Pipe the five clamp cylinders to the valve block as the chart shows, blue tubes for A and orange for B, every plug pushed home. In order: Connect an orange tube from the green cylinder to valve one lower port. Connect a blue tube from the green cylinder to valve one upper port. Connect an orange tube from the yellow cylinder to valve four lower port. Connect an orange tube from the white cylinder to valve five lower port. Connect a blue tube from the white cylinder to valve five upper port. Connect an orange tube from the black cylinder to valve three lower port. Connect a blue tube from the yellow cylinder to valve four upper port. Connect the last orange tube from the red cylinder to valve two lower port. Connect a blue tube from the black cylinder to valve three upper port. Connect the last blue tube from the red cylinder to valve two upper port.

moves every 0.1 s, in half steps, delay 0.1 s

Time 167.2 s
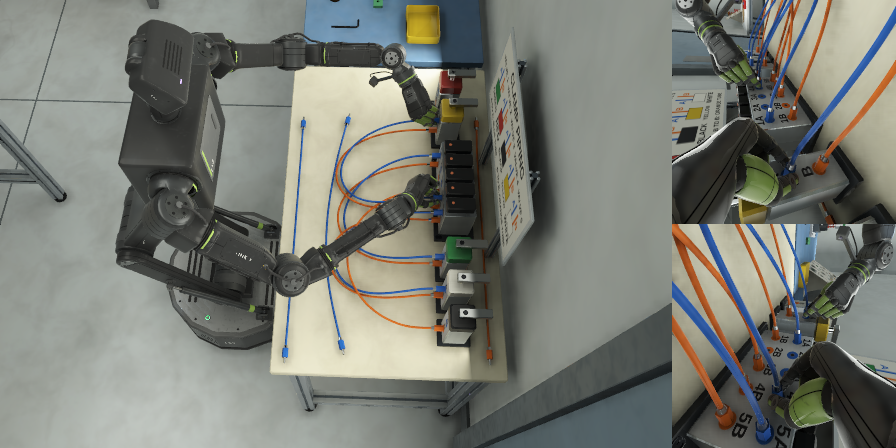C565 R569874444578562506493499600000t521537624i516558624m507545563r489543556l478542551e472847377 L571874507572569495506501600001t518465624i516443625m507455563r490457556l478458551e468847545

hold
hold
R508500491 L510498502
R503500495t497529486 L503498500
R497500497 L499498498
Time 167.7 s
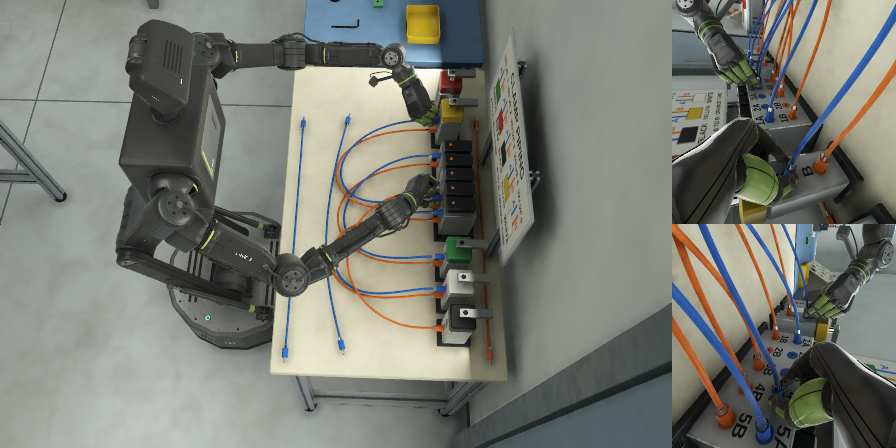C565 R569874444578562506494499600000t520536624i516558624m507545563r489543556l478542551e472848377 L571874507573569495506501600001t518465624i517443625m507455563r490457556l478458551e468847546

R494498500 L495498497
R493498501 L492498497
R492496499
hold
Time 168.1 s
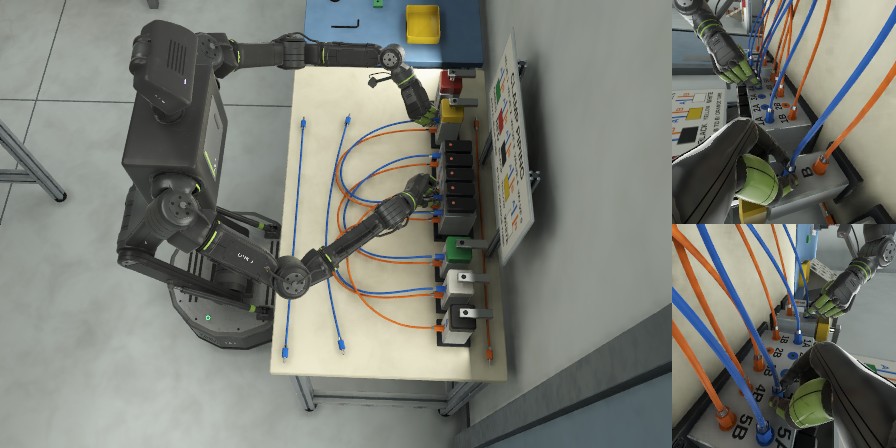C565 R568875444579562505495499600000t519536624i516558624m507545563r489543556l478542551e471848376 L571875507573568496505501600001t516466624i517444625m507455563r490457556l478458551e466848547

hold
R492496499t498523490i504477489 L492496497t502475490i504525489
Rt499508497i501492497 Lt501491497i501509497
R490496501t500499500i499501500 L490496498t500501500i500499500
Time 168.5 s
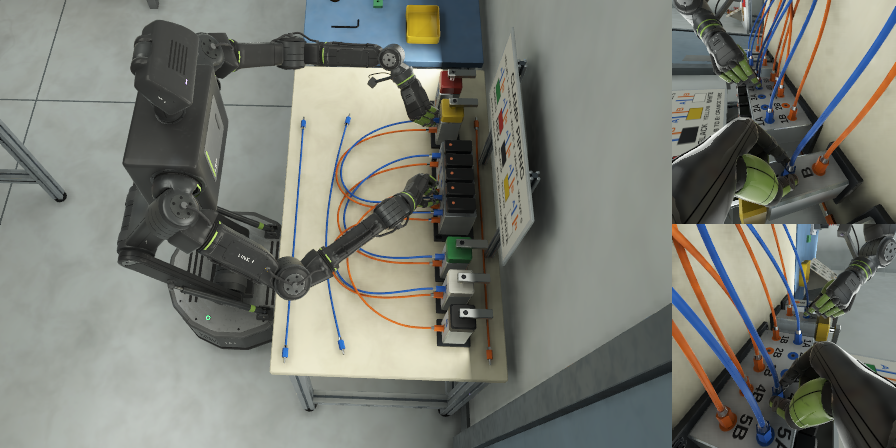C565 R568875444579561505495499600001t518535624i517558625m507545563r489543556l478542551e471848375 L570875507573568496505501600002t516466624i516443626m507455563r490457556l478458551e466848547

R487494500t501497500i499503500 L489496499t501503500i500497500
R487486500t501496500i500505500 L489488499t501504500i500495500
R487478498t499493500i499508500m500501503r500498504l501498502 L487476498t500507499i499491499m500501505r500502504l501502503
R478466493500502500500t498494500i499505501m500499504r500499503l500499503 L479464500500496500500t499505500m500501504l500501503
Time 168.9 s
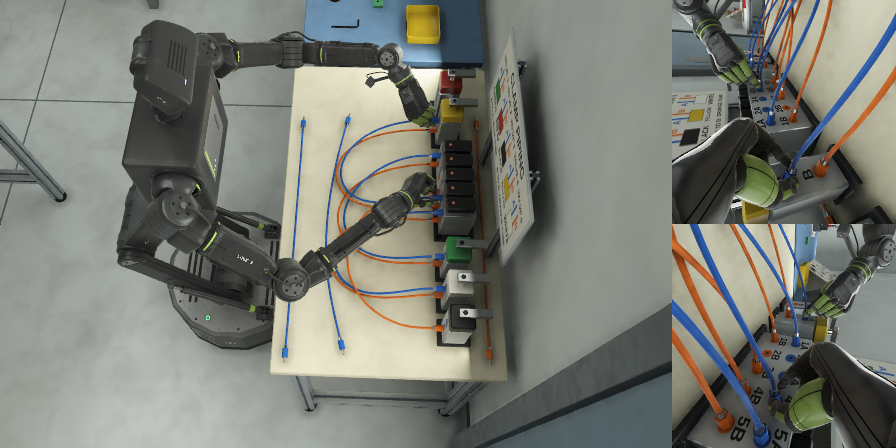C565 R566872444579561505495499600009t518530624i516564625m507545563r490543557l478542551e470848374 L568872507573568496505501600010t516471624i516438626m507456564r490457556l478458552e465848549

R463460484500506500500t497497500m500499508r500498507l501498506 L464458501500492500500t499502500i499496500m500501508r500502507l500501504
R447462466500516500500m499500505r500500504l500499504 L449464505502486499500r500501504l500501502
R436472447501526502500m499500504r500500504 L436474505502478499500m500499504r500500504l501502504
R429482432503534500500m500500502r500500502l500500502 L429482506500472497500m500500502r500500502l501501504
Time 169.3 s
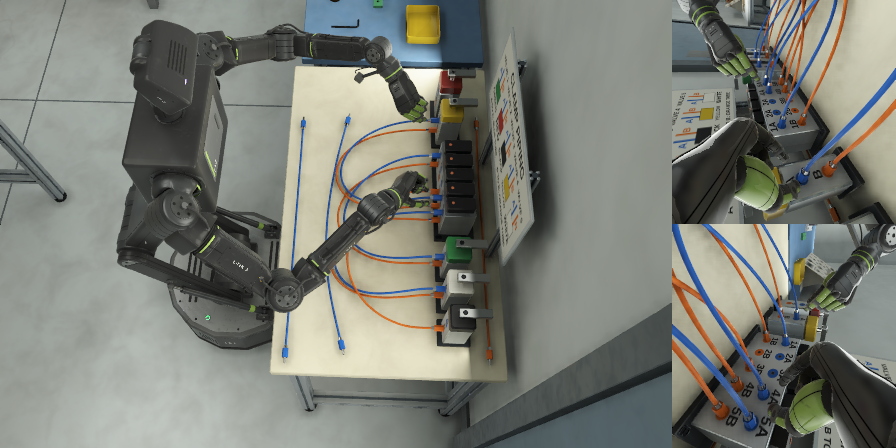C565 R558866439579562498503499600014t515527624i515567626m506544570r490541562l478540557e467849368 L560866508573568502497500600014t515474624i515433626m507457571r490459563l478460555e459848555

R428490425502538499500m500500502r500500502 L429490506500468497500m499500502r500500502l501501503
R434496420500538500500m500500502r500500502 L436496505500466497500r500500502l500500502
R441500416500540500500m500500502l501500501 L441500505502466499500m500500502
R447504414500540500500m500500502r500499501 L448504507502468499500r500501501
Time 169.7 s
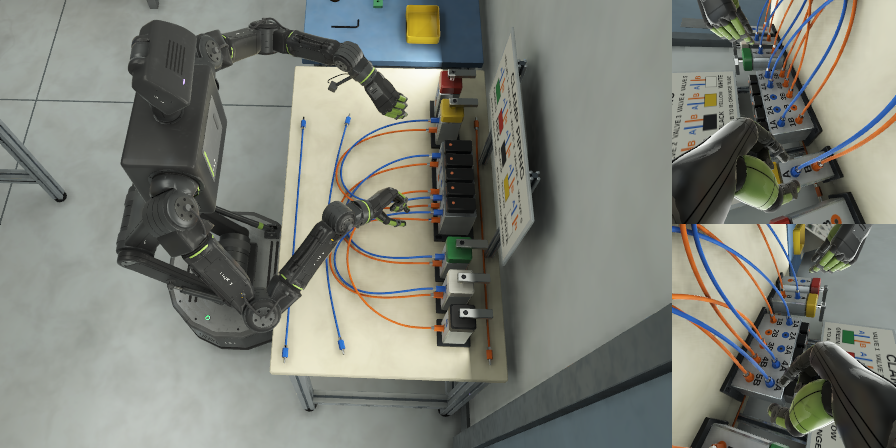C565 R541864419575561474534498594013t515527624i515567626m506544573r490541565l478539558e450858357 L544864511571566523470500595013t515473624i515433626m506457573r490459566l479461559e444850563

R450506411500540500500l501500501 L451504508500468497500
R452508410498540501500 L453506506500466497500
R453508411498540501500 L454506508502466499500
R453508411500540500500 L452504509502466499500
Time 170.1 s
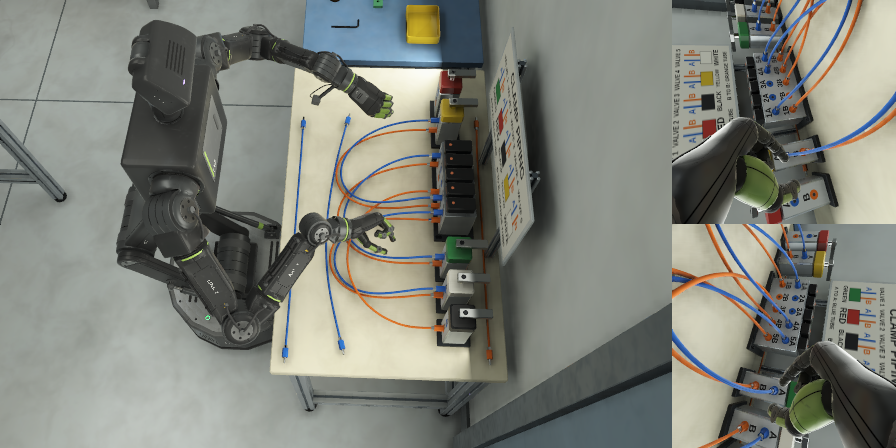C565 R532865402566561456557498582013t515527624i515567626m506544574r490540566l479539559e441861352 L535866513566565537450501587013t515473624i515433626m507457574r490460566l479461560e438855562

R452508410500540500500 L452504509503466497500
R450508411498538501500 L455506509503466497500e476540465
R453508411498538501500 L455506509502466499500
R455508410500540500500 L454506511502466499500
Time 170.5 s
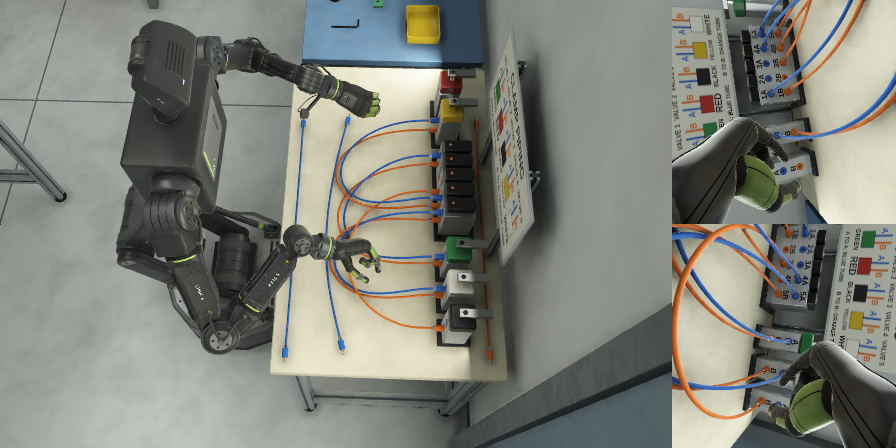C565 R519867380549562438580497560013t515527624i515567626m506544574r490540566l479539559e426861345 L524867517554564555428501569013t515473624i515433626m507457574r490460566l479461560e431865555

R455508410500540500500 L454506511503466497500
R453508411498540501500 L455506509503468497500
R453510411498540501500 L455508509502468499500
R455516417498540501500 L458516510502466499500
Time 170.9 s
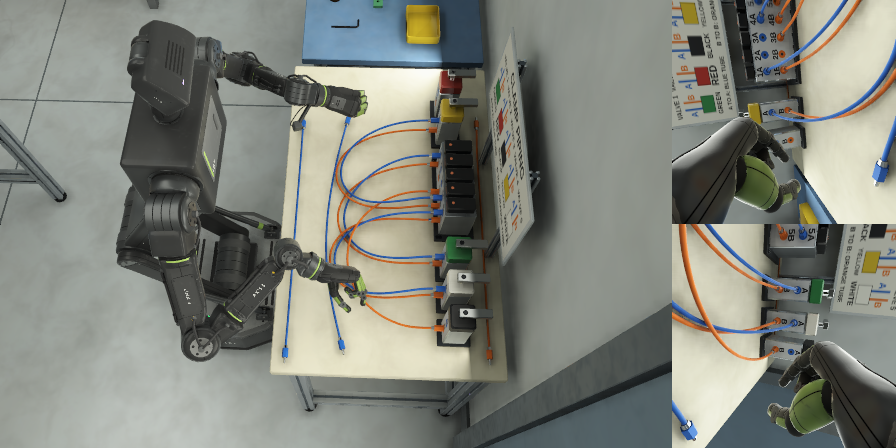C565 R510869363531562428593497537013t515527624i515567626m506544574r490540566l479539559e418860342 L515869519542563566415502552013t515473624i515433626m507457574r490460566l479461560e428869550

R463528426498538501500 L464524510502468499500
R476550450500534500500 L475546505502472499500
R488566474500528500500 L487564503502476499500
R495562491498520501500 L496562501502482499500
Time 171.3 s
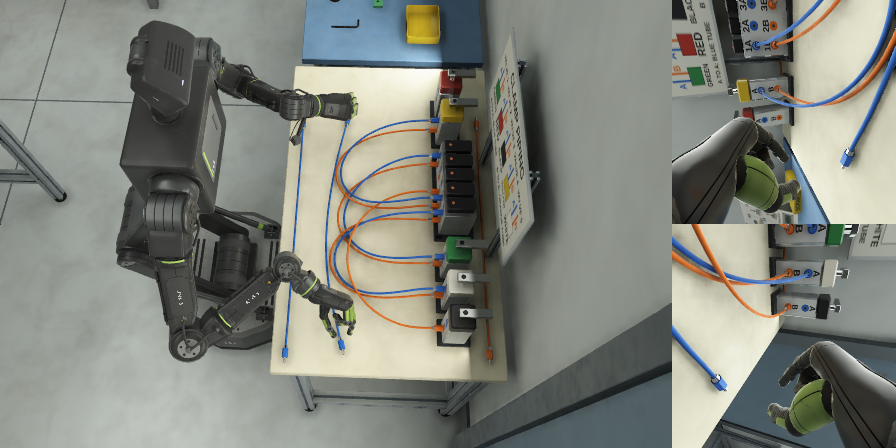C565 R502879348510562422599496509013t515527624i515567626m506544574r490540566l479539559e411863344 L507879521525562575404503529013t515473624i515433626m507457574r490460566l479461560e421875541

R499544498498512501500 L498544501502490499500
R498520501 L500520500
L498506501
R498498501
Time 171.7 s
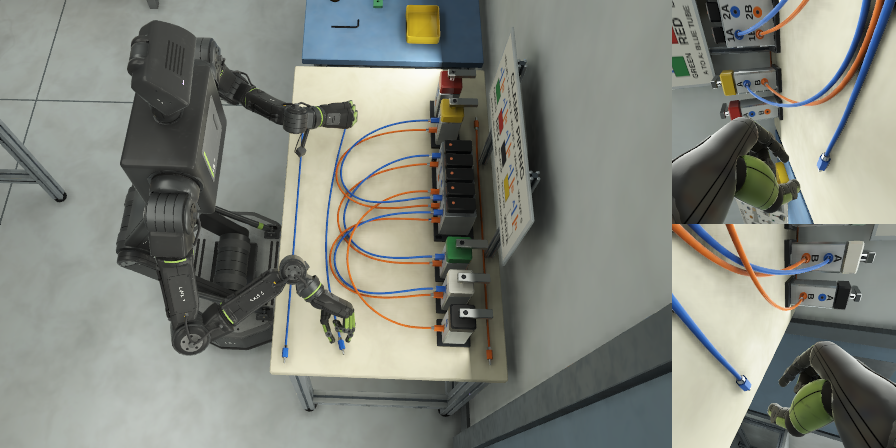C565 R502885348505562421600497504013t515527624i515567626m506544574r490540566l479539559e410866347 L507885521522561576403503525013t515473624i515433626m507457574r490460566l479461560e419876539

hold
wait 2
R501498502 L500498503
hold
R500498503 L500500503
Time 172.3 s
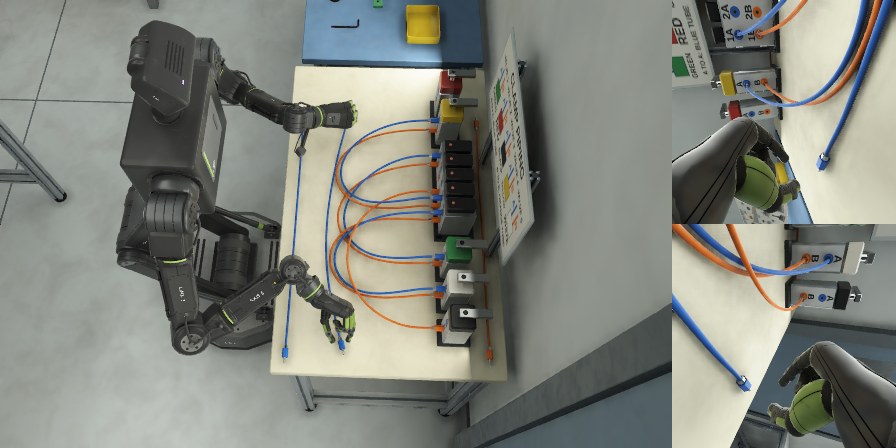C565 R502885348505562421600497504013t515527624i515567626m506544574r490540566l479539559e411866347 L507885522522561576403503525013t515473624i515433626m507457574r490460566l479461560e419876539

hold
hold
hold
R498506507500494500500t500503500i500496499 L499506496t500497499i500504499
R496518514500486500500t501513497i502485496m500500498r500500498l500500499 L498518491t501487497i502514496m500500498r500499498l500500498
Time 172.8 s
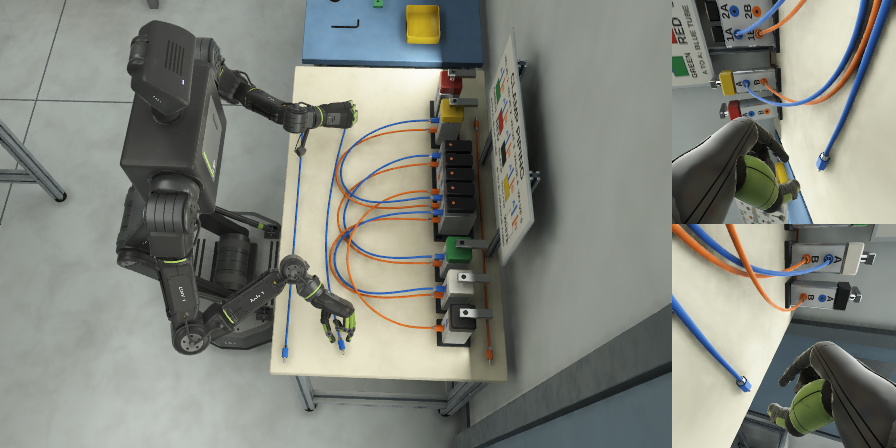C565 R502885348505562421600497504013t515527624i515567626m506544574r490540566l479539559e411866347 L507885522522561576403503525013t515473624i515433626m507457574r490460566l479461560e419876539

R493530519499478498500t500504499i500494499m499500500r501500500l500499500 L495530485t500496499i500505499m500499500r499500500l501500500
R491538521500474497500t501514496i502486496m500500498r500500498l500500499 L496540483499500498500t501487496i502512496m500500498r500500498l500500498
R493544516502482499500t500501500i500501500m500500501r500500501l500500501 L497542487t500501501i500498501m500500501r500500501l500500501
R495542510501492502500t499495502i499508502 L499540496t501489497i502510497m500500498r500499498l500500499
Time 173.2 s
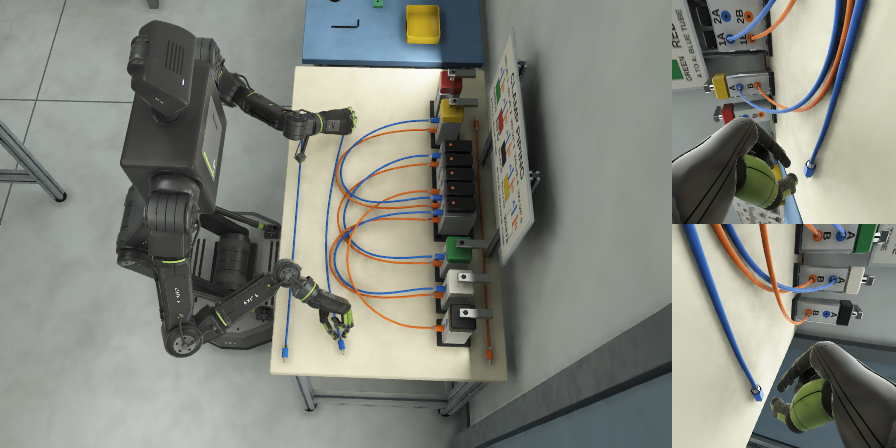C565 R502891352517561423598496519000t516536622i516556623m506544573r490540565l479539559e405864345 L507891519522561576403504525000t516465622i516443623m507456573r490460565l479461559e417877537

R498530504t499491503i498511503m500500502 L500530500t499504502i499496502m500500501r500500501l500500501
R498516501 L498518501t499508503i498491503r500500501
Lt499510503i498488503
L500502503t500507502i498491502
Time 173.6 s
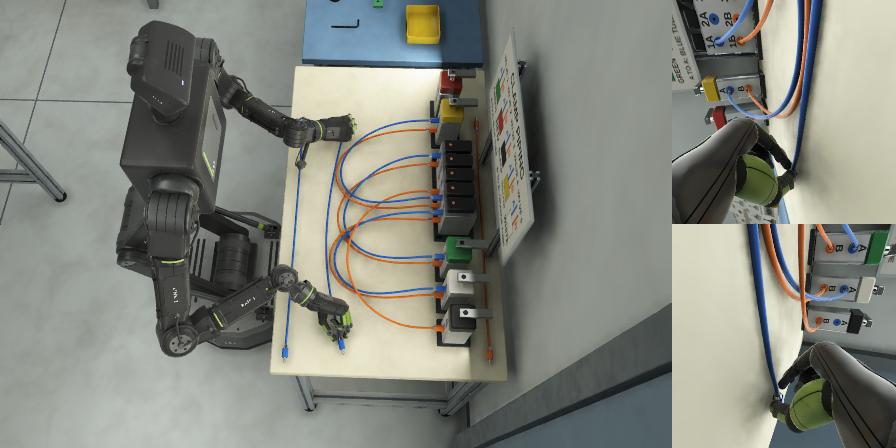C565 R501898353520562424597497522007t514531624i515563625m506544575r490540566l479539560e403864346 L507898518522561576403504525003t515466624i516440625m507457574r490460565l478461559e415878536

R500500500 Li499498500
hold
Rt501506500i500496500 Lt501494500i501506500
R500498500 Lt501493500
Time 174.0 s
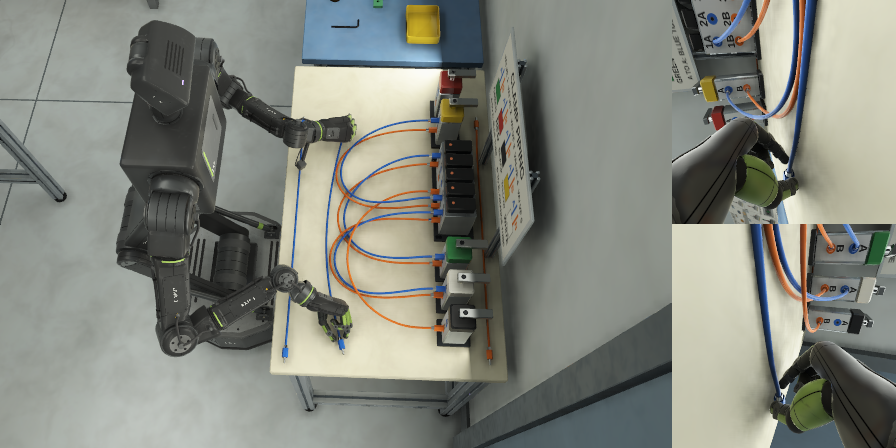C565 R501898353519562424597497522008t514531624i515563625m506544575r490540566l478539560e403864346 L507898518522561576403504525009t514470625i515436625m507457574r490460566l478461559e415878536

Rt501506500i500495500 Lt501493500i501505500
Rt501506500i500495500 Lt501494500i501506500
Rt501505500i501495500 Lt501494500i501506500
Rt501502499i500498499 Lt501497499i500502499
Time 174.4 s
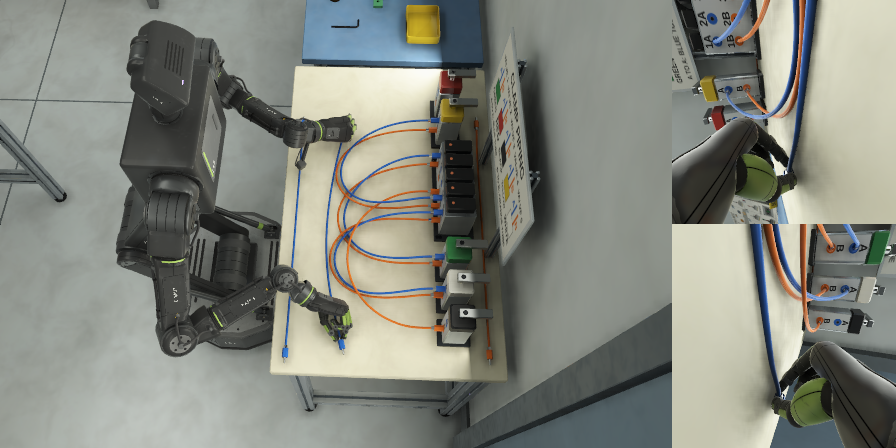C565 R501898353519562424597497522000t514537625i516558626m506544575r490540566l479539560e403864346 L507898518522561576403504525000t514464625i516442626m507457574r490460566l478461559e415878536

Rt501506497i501494497m500500499r500500499l500500499 L500500503t501492497i501506497m500500499r500500499
Rt502511496i502489496m500500497r500500497l501500497 Lt501484495i502514495m500500497r500500497l501500497
Rt501508498i501493498 Lt501488497i501511497
Rt501506499i501495499m500500497r500500497l501501497 Lt501490498i501510498m500500497r500500497
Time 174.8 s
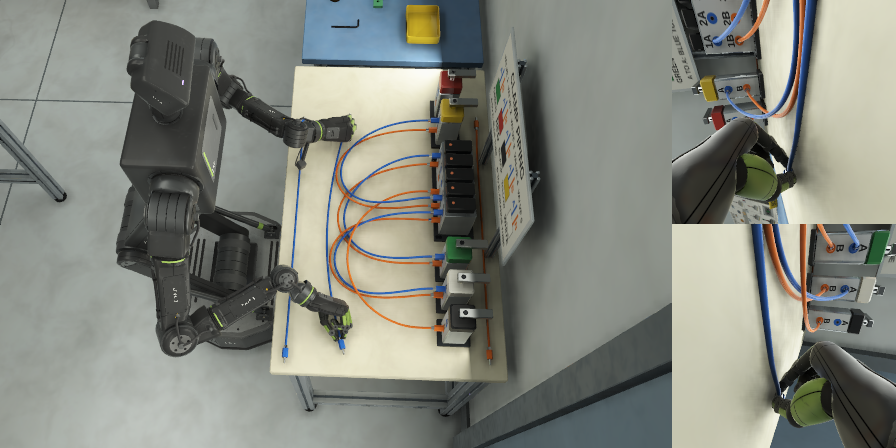C565 R502898353519562424597497522000t514537624i516557625m506544573r490540565l479539558e403864346 L507898518522561576403504525000t515462625i516443626m507457573r490460564l478461559e415878537

Rt501506498m500500497r500500497l500500498 Lm500500497r500500497l501499498
Ri501494498m500500497l500500498 Lm500500497l500499498
R500498500t501507498m500500497r500501498l500501498 Lm500500497r500499498
R500492503 L500494503
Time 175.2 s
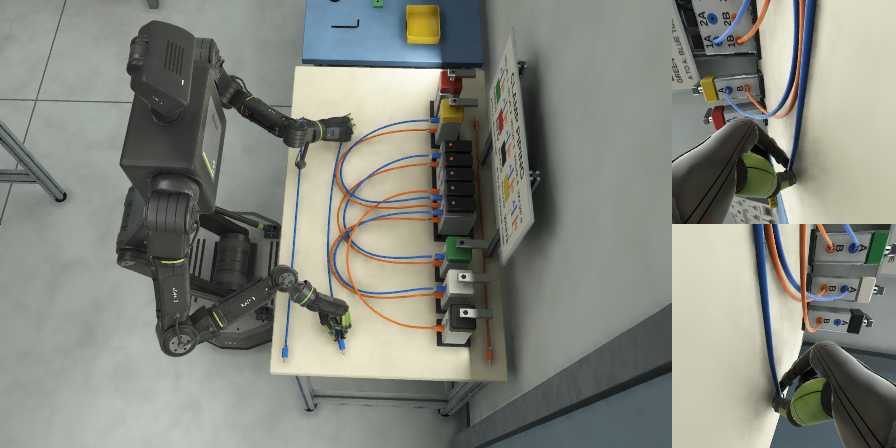C565 R502898353519562424597497522000t514537624i516557626m506544570r490540561l479540555e403864346 L507898518522561576403504525000t514462626i516443627m507456569r490460561l479460555e415878537

R500484506499502498500m500500497r500501498 L500486503498498501500m500499498r500499499l500499499
R499474511499506498500 L502476509500494500500
R501472520500512500500e523516517 L503470516500490500500e517500498
R502476530500522500500 L505474527500484500500e520500496
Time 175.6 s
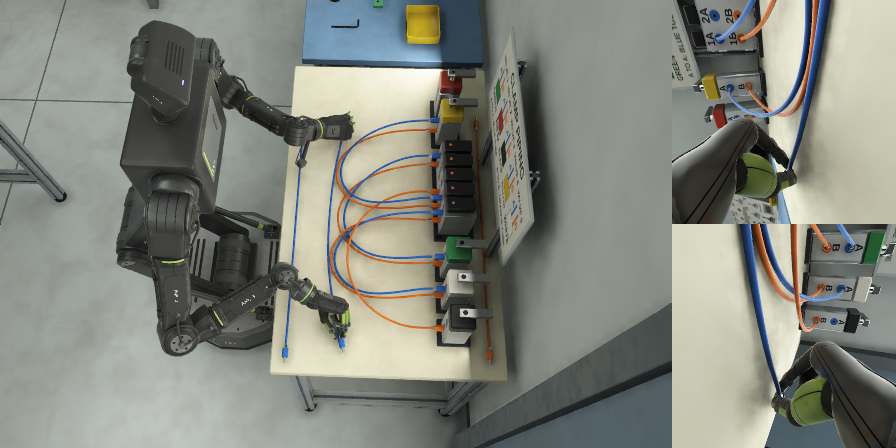C565 R501895354518561423598496520000t514537624i516557625m506544566r490541559l479541554e404865347 L507895519520562576403504523000t514462626i516443626m507456566r490459560l478459554e416878536

R503482537500528500500 L506484534500478500500e519502492
R501496538500526500500i501493498 L507498533500478500500
R500510531500522500500 L506510529500482500500
R500520521500514500500 L503520519502488499500
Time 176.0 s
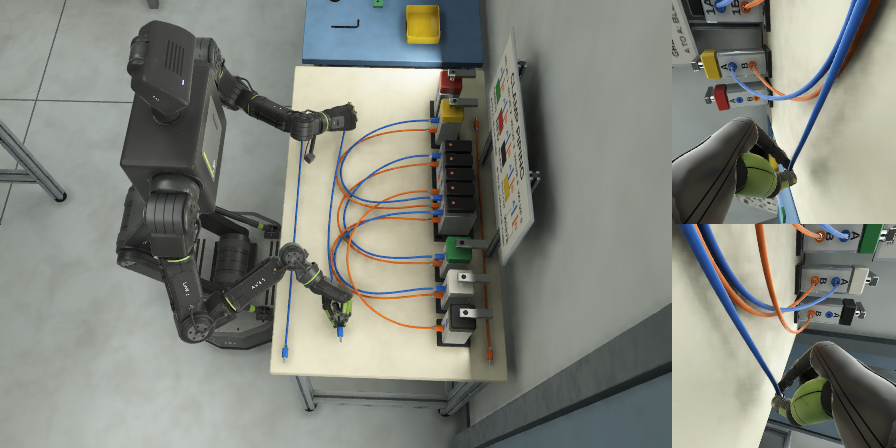C565 R501892361504562421600496503000t514537624i516557625m506544566r490541559l479541554e411873357 L508892525509562578400503509000t514462626i516443626m507455566r490459559l478459554e420878535

R499524511500508500500i501494498 L499524508
R497520503 L498520501
R497512500 L497512500
R500506500 L497506500
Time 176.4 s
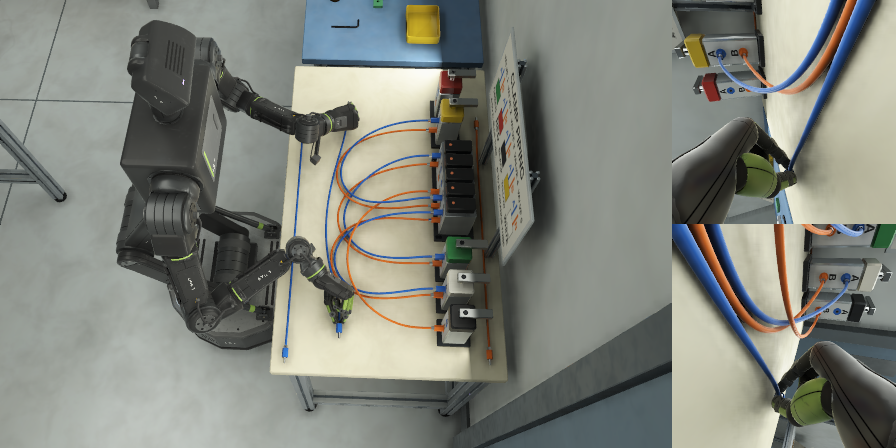C565 R501897364498562421600496495000t514537625i516557626m506544566r490541559l479541554e413876363 L508897528505561579400504504000t514462626i516443626m507455566r490459559l478459554e419879534

hold
hold
hold
Rt501505498i500495498m500500501r500500501 Lt501491497i501508497m500501501
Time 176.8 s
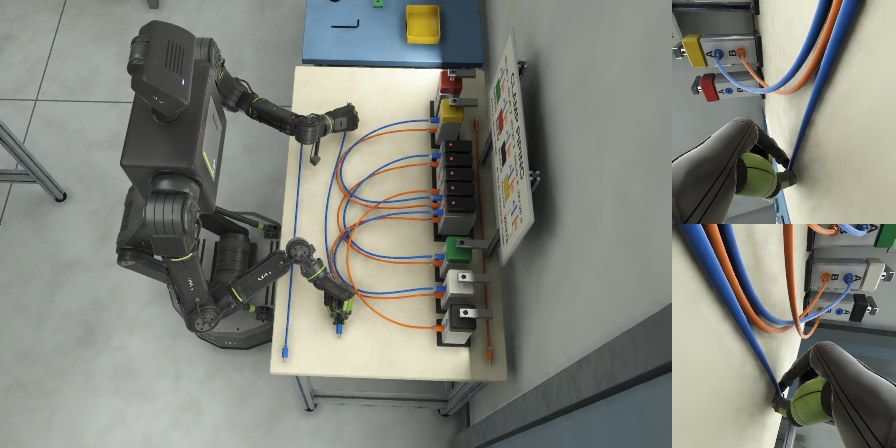C565 R501898364498562421600496495000t514537625i516557625m506544566r490541559l479541554e413876363 L508898528505561579400504504000t514462626i516443626m507455566r490459559l478459554e419879534

Rt501499499i500501499m500499503r500500502l500500502 Lt501499498i500501498m500501503r500500502l501501502
Rt500492500i499507500m500500505r500500504 L500498500t501508499i500493499m499500504l500501504
R497498500t501490500i499509500r500499503l501498504 Lt501510499i499491499m499499504r500503504l500500503
Ri499509500m500501504r500500502l500498504 Lt500511500i499490500m500499504r500502504l500500503
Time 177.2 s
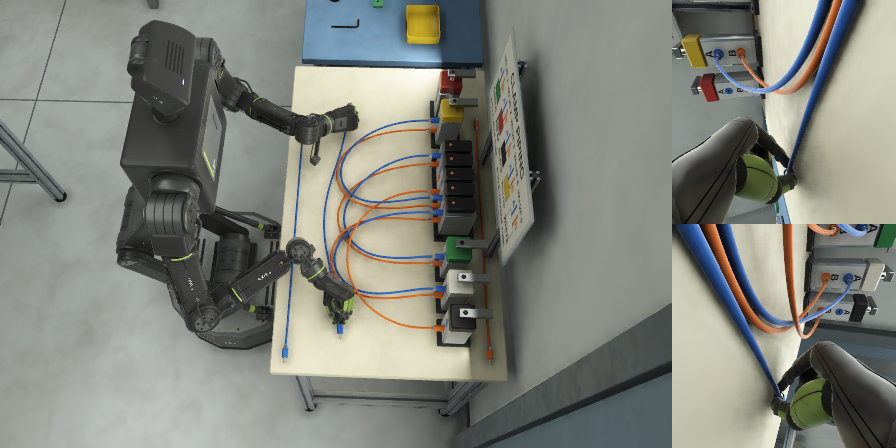C565 R501898364499562421600496495004t515533624i516561625m507544570r490541562l478541556e413876363 L508898528505561579400504504003t515466625i516440625m506456570r490459561l479460557e419879534

Ri499504500r500500502 Lt500505500i499495500m500500502
Rt500498500r500500502l500500502 Lm500500502
Rm500499501r500500502 Lm500501501r500499501l500501501
Rr500500502
Rm500499501 Lm500501501
R498496501
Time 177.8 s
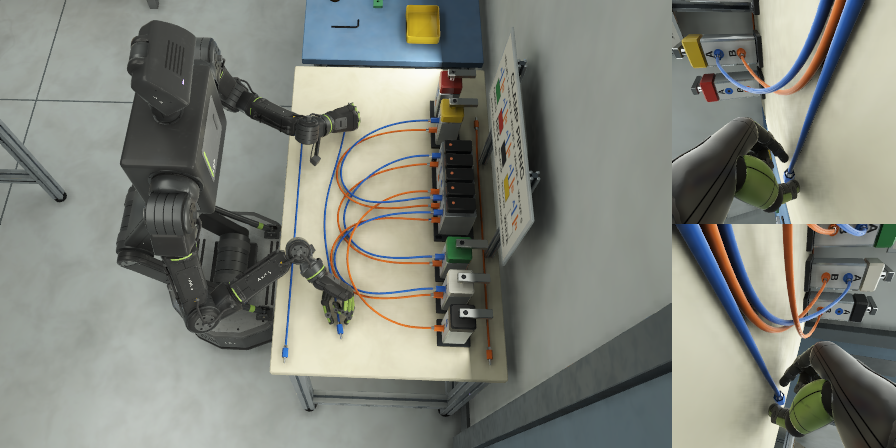C565 R501898364499562421600496495014t515527624i515567625m507543574r490541566l479539560e413876363 L508898528505561579400504504014t515473624i515433625m506456574r491460566l479461559e419879534

hold
R499490496 L498490504
R498480489 L499480511
R498470483 L500472516498500501500
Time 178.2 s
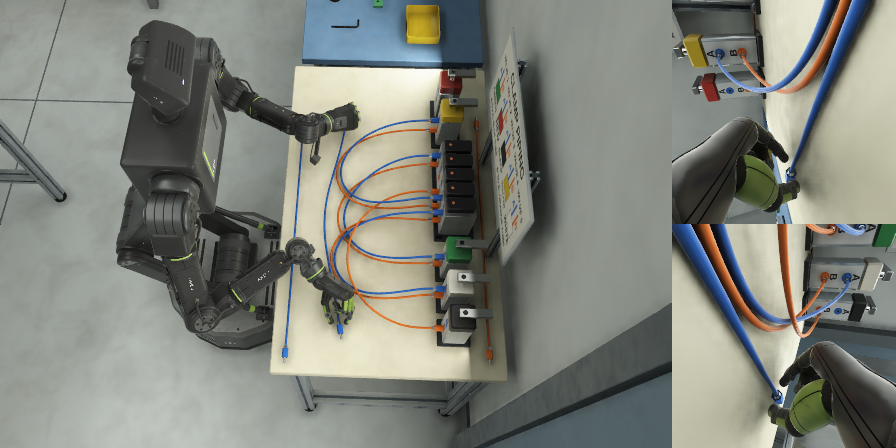C565 R501896363499562421600496495014t515526624i515567625m507543574r490541566l479539560e413875362 L508896529506561579400504504013t515473624i515433625m506457574r491460566l478461559e419878535

R497464479500498500500 L500466521
R496470483 L500470518
R496486493 L499484508
R499496498
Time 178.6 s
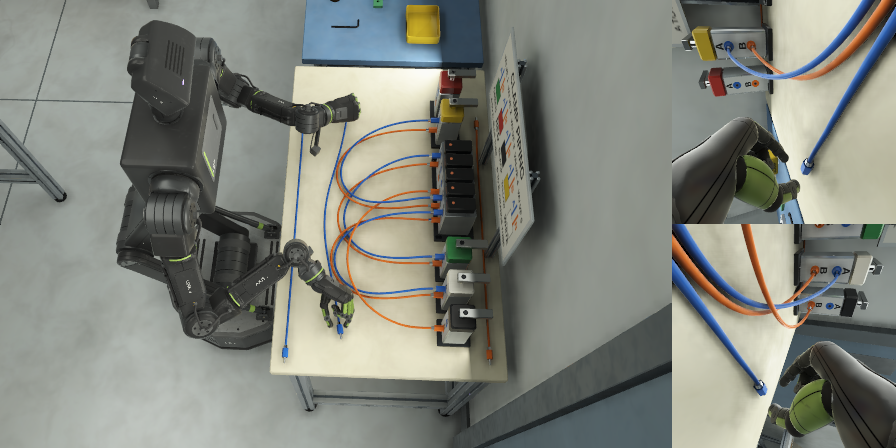C565 R501891359499562422600496496014t515526624i515567625m507543574r490541566l479539560e413874359 L508891532505562578400503504013t515473624i515433625m506457574r491460566l478461559e420877537

hold
hold
R503482500 L502484499
R506462500 L504462499
R510434499 L510434499
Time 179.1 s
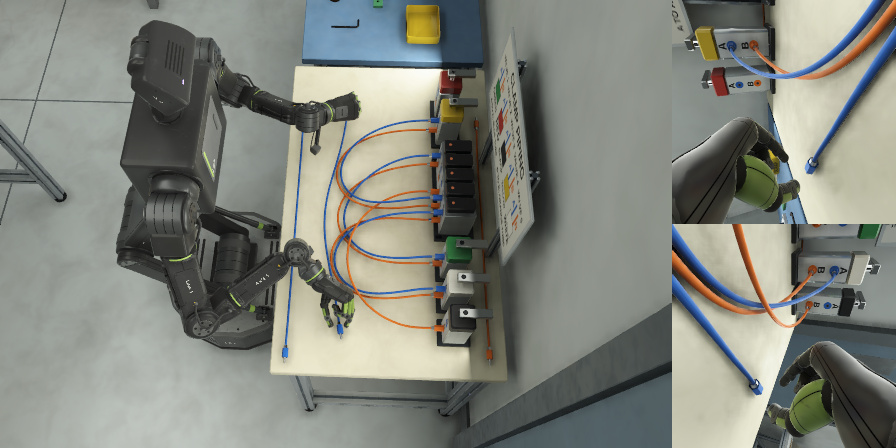C565 R502887359499562421600496496014t515526624i515567625m507543574r490541566l479539560e415873359 L509887532505562578400503504013t515473624i515433625m506457574r491460566l478461559e422877536

R513414497e546490492 L513416500
R512416487506504498500e545486488 L515416495500506500500
R508432475512506495500 L515428490500512500500
R502460459522508492500 L513450484501520502500
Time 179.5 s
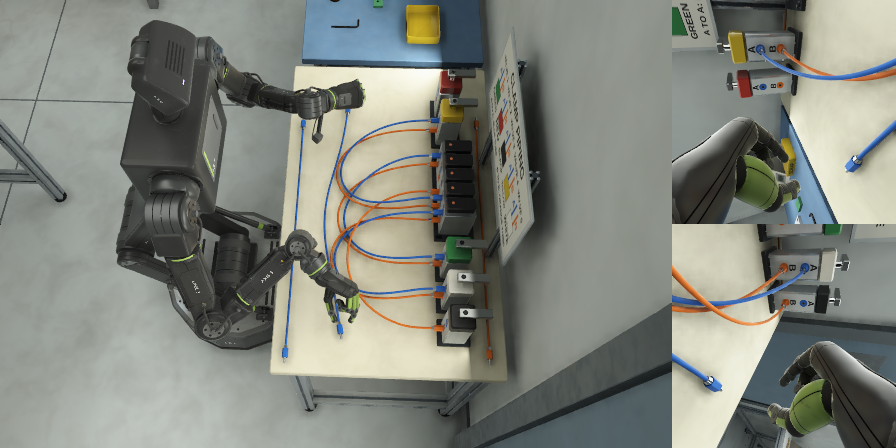C565 R504872357499564423600495495014t515526624i515567625m507543574r490541566l479539560e422872358 L512872531508562578400503507013t515473624i515433625m506457574r491460566l478461559e429876536

R497480447529510488500 L512470480501526502500
R493492440534512487500 L512482477500528500500
R492494438534512487500 L513486475500530500500
R494496437534512487500 L513486475500530500500e502488527
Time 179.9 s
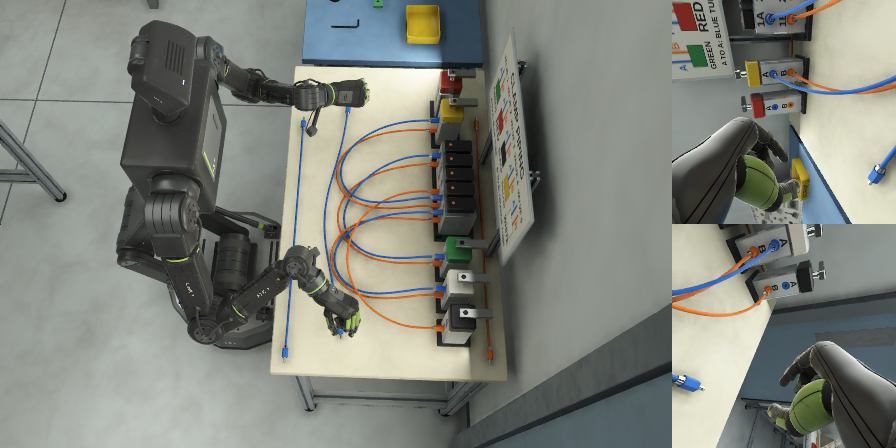C565 R504869346500580440598489485014t515526624i515567625m507543574r490541566l479539560e420870355 L516866526522562576404502526013t515473624i515433625m506457574r491460566l478461559e433874538

R495498439532512485500 L512486477500530500500
R494498437532512485500 L512486477500530500500
R494498437534512487500 L513486478500530500500
R494498437534512487500 L515486477500530500500
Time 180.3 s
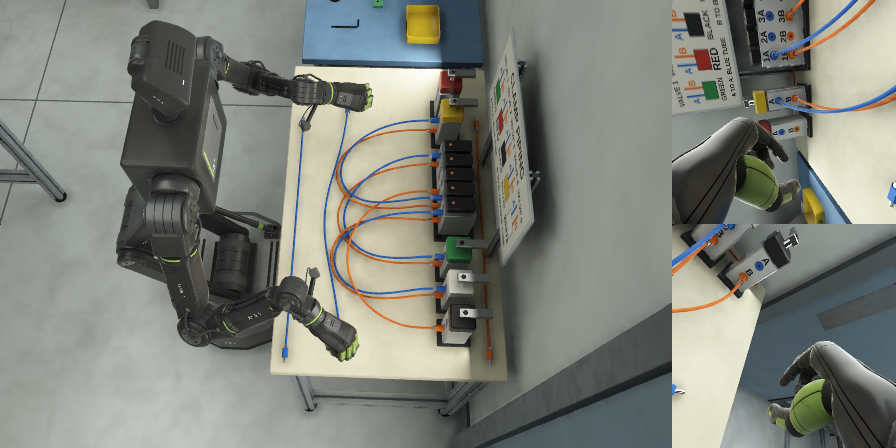C565 R503870332505593465595485472014t515526624i515567625m507543574r490541566l479539560e415870353 L520863520540561568413502550013t515473624i515433625m506457574r491460566l478461559e434871544

R492498438534514487500 L513486478500530500500
R492498438534514487500 L513486478500530500500
R492498438534512487500 L513486478500530500500
R491500437534512487500 L514486480498530501500
